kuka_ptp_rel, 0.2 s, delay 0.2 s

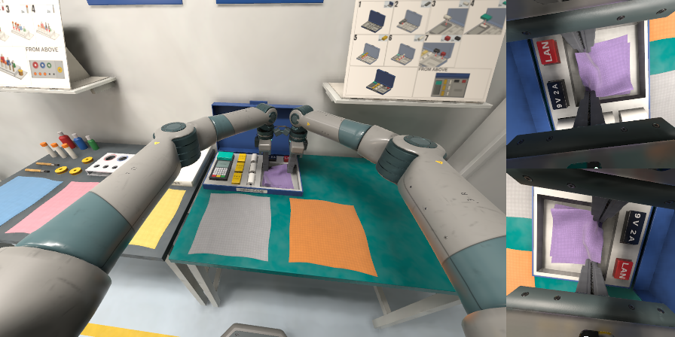R joints 87 15 -90 60 -91 87 135, 759 -97 30, 0 3 -100, 100 0 0, 2. L joints 87 5 -90 51 90 -86 -45, 761 15 30, -1 -5 -100, -100 0 1, 2. Torso joints 595. Base. Head 6 40. Camera 142 8 549, 76 8 -65, 11 -99 0

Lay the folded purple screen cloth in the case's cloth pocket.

R: PTP_REL {A1 -0.01, A2 -0.33, A3 0.03, A4 -0.92, A5 0.07, A6 0.03, A7 -0.59}
R: GRIP(16.3)
L: PTP_REL {A1 -0.06, A2 -0.51, A3 0.05, A4 -1.27, A5 0.04, A6 -0.06, A7 -0.76}
L: GRIP(15.7)
